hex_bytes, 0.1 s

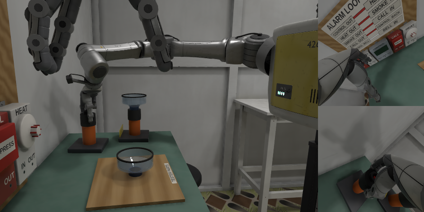R -281 221 876, 0 100 0, -45 0 89, 57, tips 13 15 134, 27 88 136, 7 88 135, -11 44 67. L -55 -1 259, 0 100 0, 98 0 22, 104, tips 9 10 133, 25 -112 135, 7 -113 135, -11 -113 131. Base. Camera 347, 0 19 98, 100 -1 0

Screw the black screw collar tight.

8008008008078035536AC7FF7F27FE8008008008008008008008008008048027FE800800800000800800800800800800800800800800800800800800800
